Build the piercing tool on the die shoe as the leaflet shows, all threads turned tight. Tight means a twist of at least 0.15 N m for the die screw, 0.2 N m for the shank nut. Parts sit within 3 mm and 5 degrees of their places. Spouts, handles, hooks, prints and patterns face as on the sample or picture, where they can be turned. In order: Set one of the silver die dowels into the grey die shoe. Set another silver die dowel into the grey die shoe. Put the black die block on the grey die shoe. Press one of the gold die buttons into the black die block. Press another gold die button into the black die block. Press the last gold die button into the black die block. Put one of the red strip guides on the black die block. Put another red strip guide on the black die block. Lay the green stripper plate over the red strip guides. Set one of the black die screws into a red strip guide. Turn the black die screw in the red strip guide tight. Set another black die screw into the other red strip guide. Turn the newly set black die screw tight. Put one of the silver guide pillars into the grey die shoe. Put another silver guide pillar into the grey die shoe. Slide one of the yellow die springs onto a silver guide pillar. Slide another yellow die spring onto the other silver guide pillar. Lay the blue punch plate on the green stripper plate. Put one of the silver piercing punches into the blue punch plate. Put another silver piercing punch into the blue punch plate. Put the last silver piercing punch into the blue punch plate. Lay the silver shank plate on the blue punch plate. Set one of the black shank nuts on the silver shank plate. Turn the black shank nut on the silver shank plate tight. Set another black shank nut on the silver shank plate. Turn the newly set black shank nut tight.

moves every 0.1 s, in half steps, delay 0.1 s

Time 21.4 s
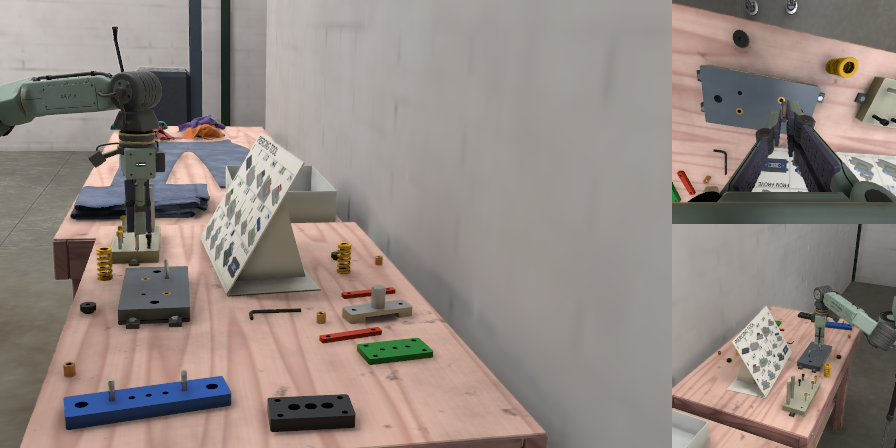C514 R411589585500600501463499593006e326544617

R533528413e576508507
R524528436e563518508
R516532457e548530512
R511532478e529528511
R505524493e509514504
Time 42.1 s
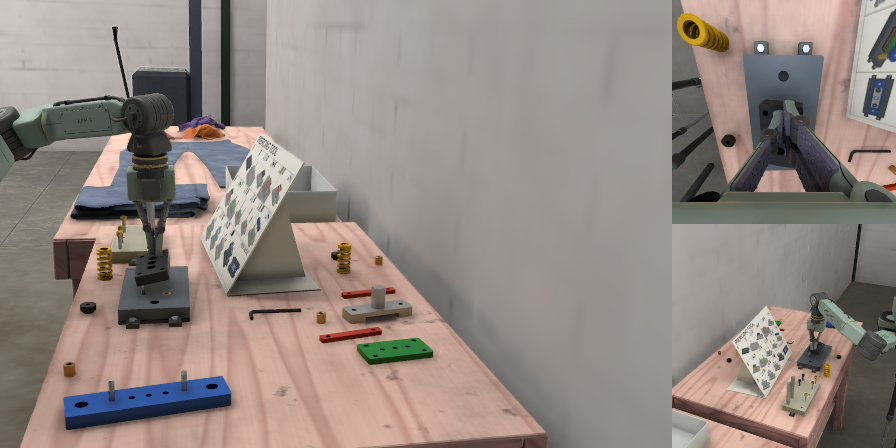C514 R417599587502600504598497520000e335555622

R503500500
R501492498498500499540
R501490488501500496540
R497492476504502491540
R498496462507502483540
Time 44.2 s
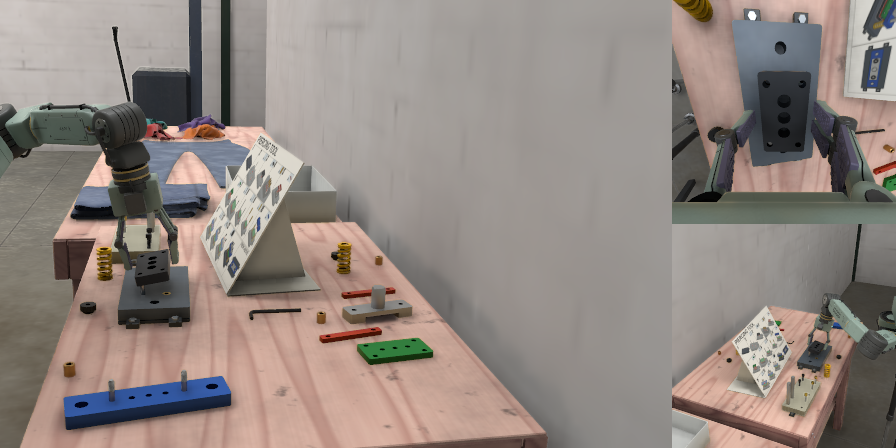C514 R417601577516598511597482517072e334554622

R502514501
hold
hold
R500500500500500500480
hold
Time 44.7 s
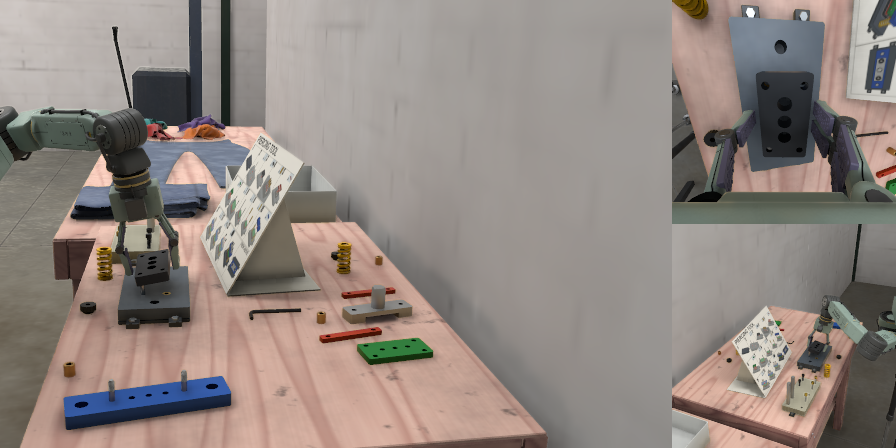C514 R417604577517598511597482517072e335555622

hold
hold
hold
hold
R500500500500500500491
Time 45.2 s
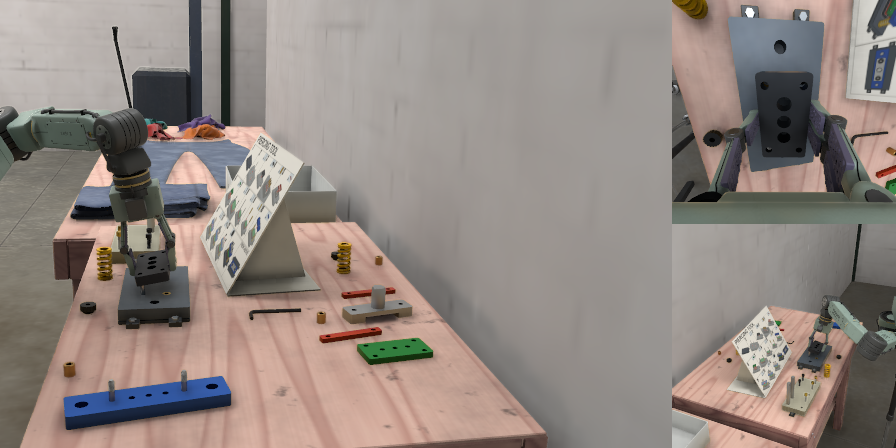C514 R418604577517598511597482517058e335555622

hold
hold
R500496500498500506500
R502492501497498510500
R503490502498498513500
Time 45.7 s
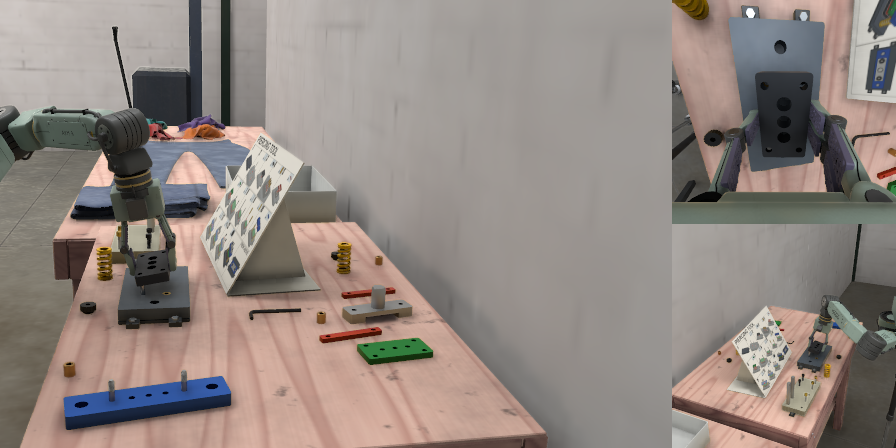C514 R418604577515598511597483517058e335555622

R503488502496498512500
R503490502496498512500e522482493
R503490502496498512500
R503490502499498509500
hold
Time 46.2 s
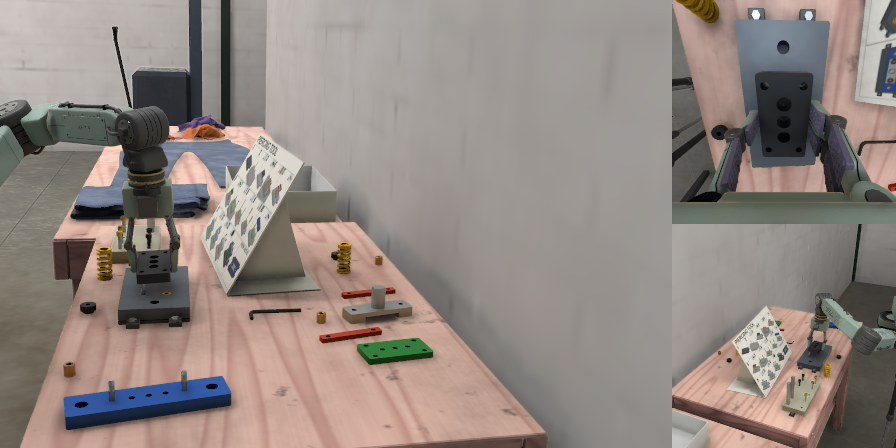C514 R419603577503600509598496519058e341552621

hold
R502488504497500500500
R502484504492500501500
R503484507490500503500
R503482507492500501500
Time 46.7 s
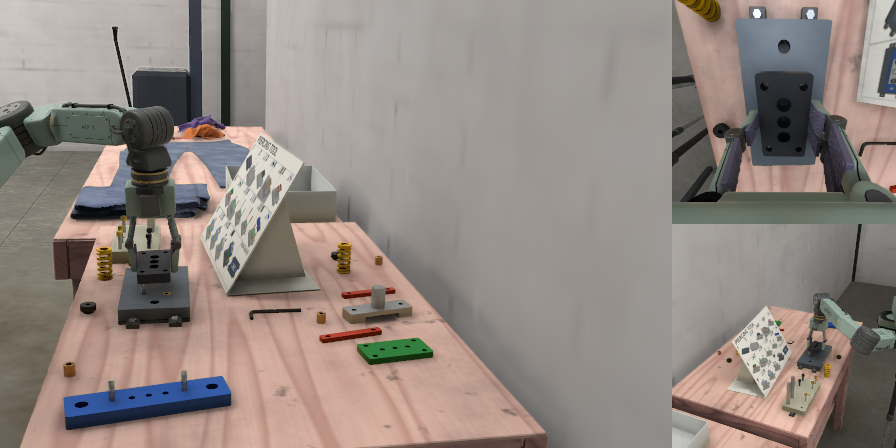C514 R419603577501600506598498519058e342552621

hold
R502484504498500499500
hold
hold
R501488506497500500500
R501492506494500501500
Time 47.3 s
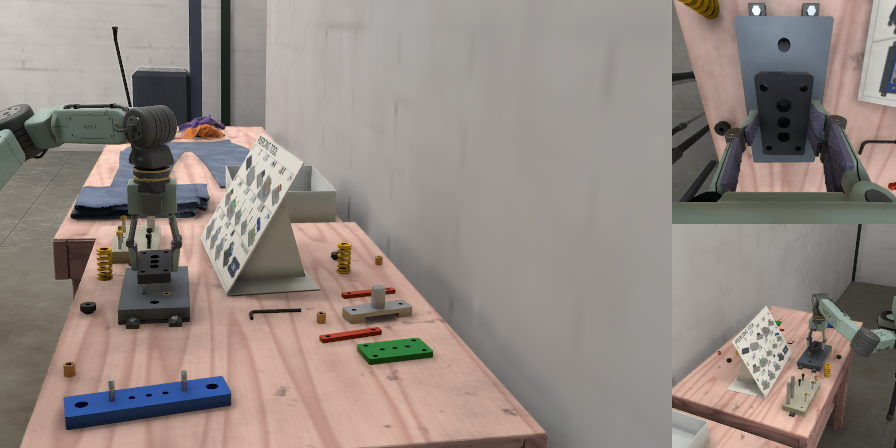C514 R419603577500600503598499519058e342554622

R501496506494500501500
R502500504
R500504503
R500508503
R500510503
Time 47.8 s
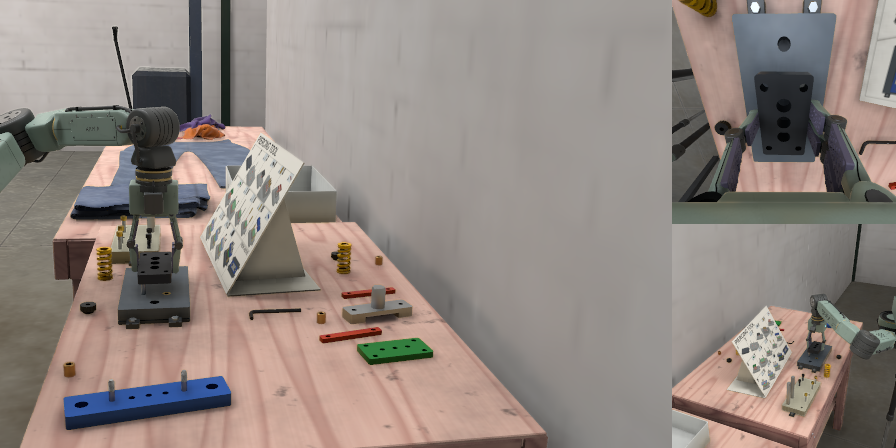C514 R419604578499600499598501519058e342556623

R500512503
R500512500
R500512500
R500514500
R502514501
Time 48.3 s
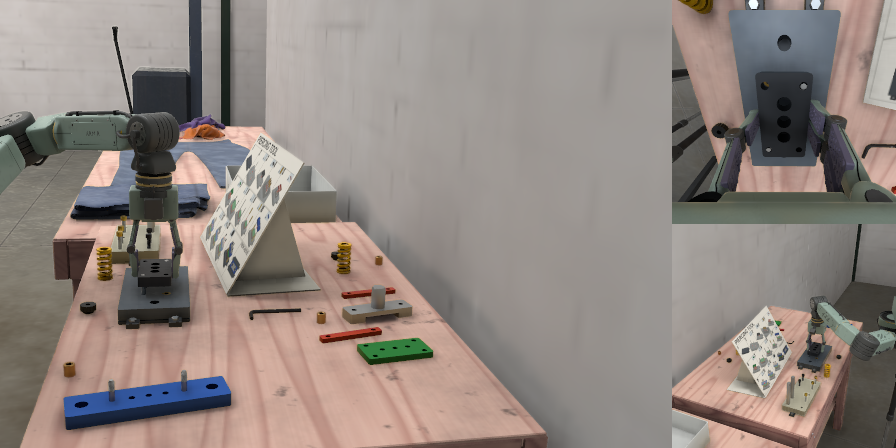C514 R419606578499600499598501519058e342557623

R500514500
R500518500e498500499
R500522500
R500528500
R501532498
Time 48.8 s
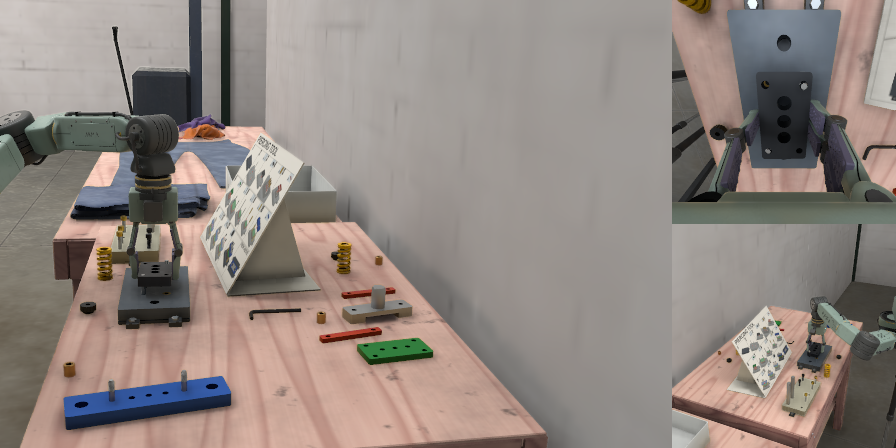C514 R419607578500600500598500519058e342557623

R501528498
R501526498
hold
R502502501500500500500
hold
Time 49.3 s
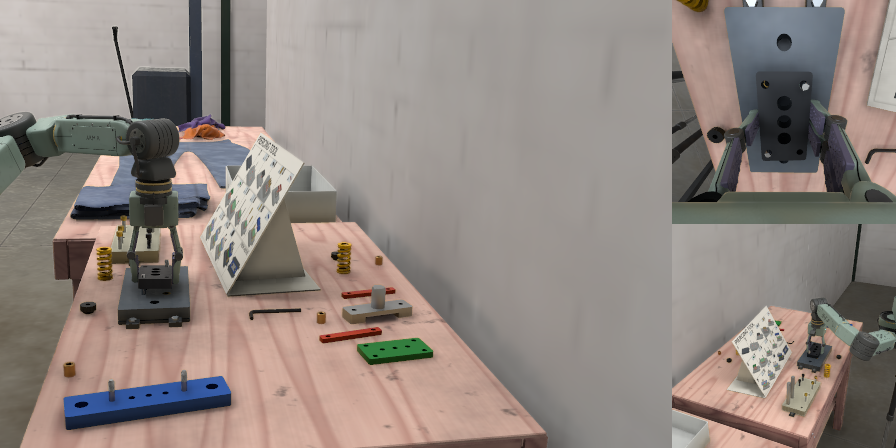C514 R419609578499600500598501520058e342558623

hold
hold
hold
hold
R501500498498500499510
hold
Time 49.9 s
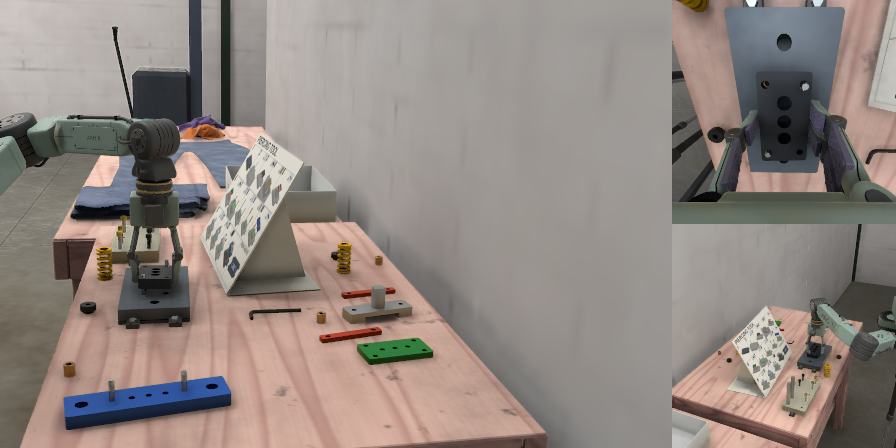C514 R419609578499600500598501520058e342558623

hold
hold
hold
R500492500
R500482500
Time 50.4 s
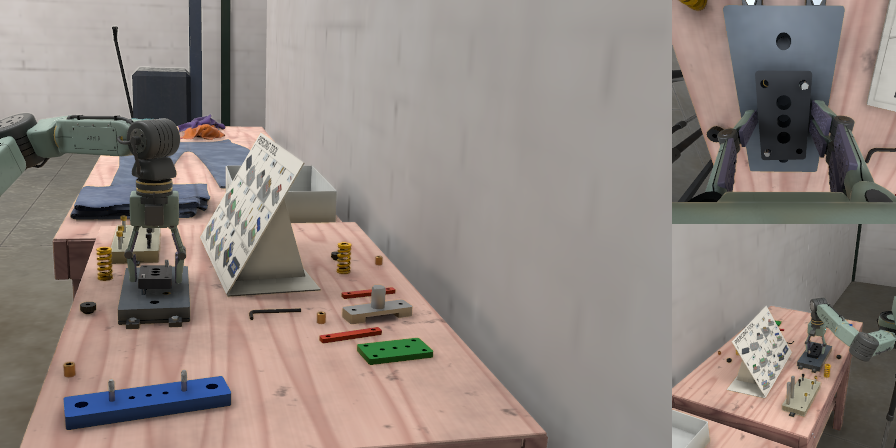C514 R419609578499600500598501520068e342558623

R500470500
R500464497
R501470491
R503484482500500500460e509482494
R505494469500500500460
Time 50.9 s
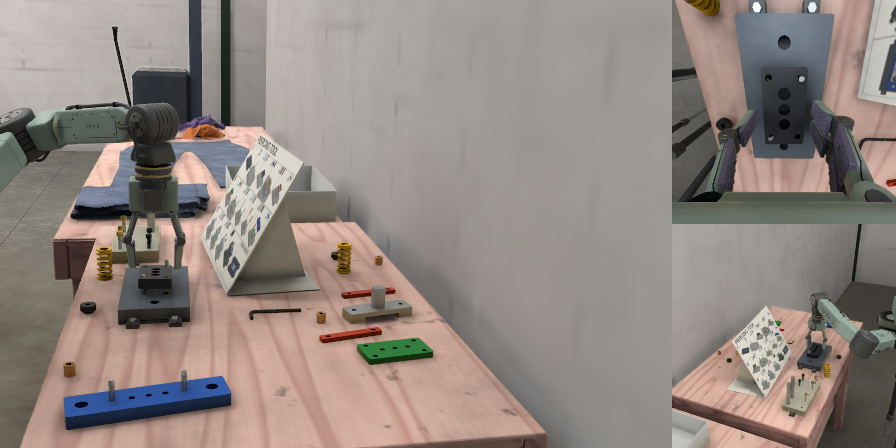C514 R419602577499600500598501520068e343556623

R506500460500500500460
R506502465500500500460
R505500476500500500460
R504500488500500500460
R502502497500500500464
